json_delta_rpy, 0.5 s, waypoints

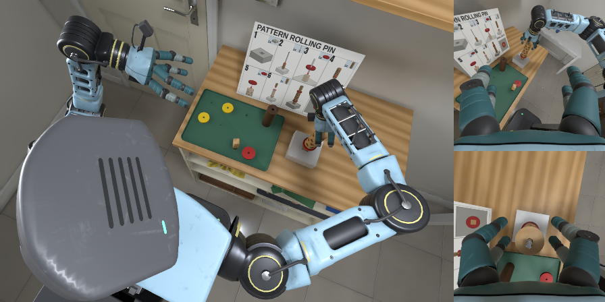R 530 -341 201, 9 -41 -91, -98 -19 -2, 67, tips 19 -41 131, 19 41 131, -19 42 131, -19 -42 132. L 373 85 429, 30 -84 -44, -80 -47 36, 112, tips 19 66 131, 19 -66 131, -19 -66 131, -19 66 131. Base. Camera 98 -128 894, 31 9 -95, 41 -91 4

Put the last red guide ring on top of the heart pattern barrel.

{"right": {"position": {"x": -14.5, "y": 33.0, "z": 26.4}, "rotation": {"roll": -2.4, "pitch": -4.8, "yaw": 10.4}, "grip": 0.59, "thumb": {"thumb_x": 0.0, "thumb_y": 0.1, "thumb_z": 0.0}, "index": {"index_x": 0.0, "index_y": -0.7, "index_z": 0.0}, "middle": {"middle_x": 0.0, "middle_y": -0.9, "middle_z": 0.0}, "ring": {"ring_x": 0.0, "ring_y": 0.7, "ring_z": 0.0}}, "left": {"position": {"x": -0.2, "y": 0.5, "z": 0.0}, "rotation": {"roll": 0.0, "pitch": -0.1, "yaw": 0.0}}, "base": {"forward": -0.1, "left": 0.0, "turn_left": 0.0}}
